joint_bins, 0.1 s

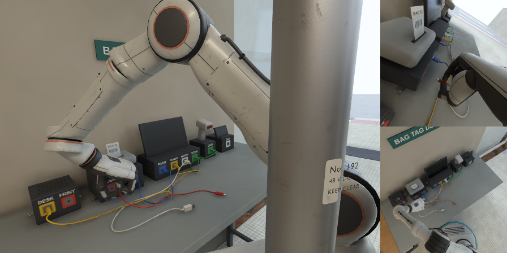R joints -54 35 93 -63 85 119, 514 374 888, 16 6 -99, 39 -92 1, 0, tips 24 55 153, 26 79 156, 9 64 89, -15 61 79, -31 60 72. Torso joints 499. Base. Camera -187 278 1268, 95 -23 -20, -24 -97 -5

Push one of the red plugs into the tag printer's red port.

129 132 121 127 130 125 0 128 128 128 128 128 128 128 128 128 128 128 128 128 128 128 128 128 128 128
